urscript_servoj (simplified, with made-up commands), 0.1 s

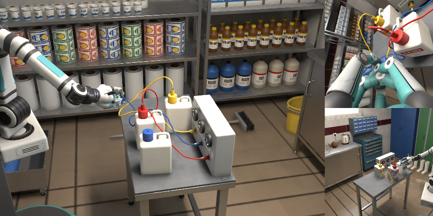R joints 48 -8 136 84 56 85, 502 -182 274, 87 26 -41, -48 30 -83, 13, tips 0 -5 139, -15 4 116, 9 17 154, -4 19 153, 21 8 90. Torso joints 572. Base. Camera -87 -1579 1071, 43 75 -49, 86 -50 -1
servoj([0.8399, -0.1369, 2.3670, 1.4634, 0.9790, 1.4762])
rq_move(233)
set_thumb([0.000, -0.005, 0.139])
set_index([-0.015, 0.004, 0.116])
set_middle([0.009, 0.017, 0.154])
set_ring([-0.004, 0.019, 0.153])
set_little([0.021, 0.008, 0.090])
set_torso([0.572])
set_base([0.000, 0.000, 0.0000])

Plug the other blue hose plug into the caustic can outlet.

servoj([0.9318, -0.0936, 2.3926, 1.6276, 1.0193, 1.5478])
rq_move(255)
set_thumb([0.000, 0.012, 0.124])
set_index([-0.018, 0.006, 0.112])
set_middle([0.004, -0.003, 0.147])
set_ring([-0.002, 0.005, 0.148])
set_little([0.020, 0.007, 0.093])
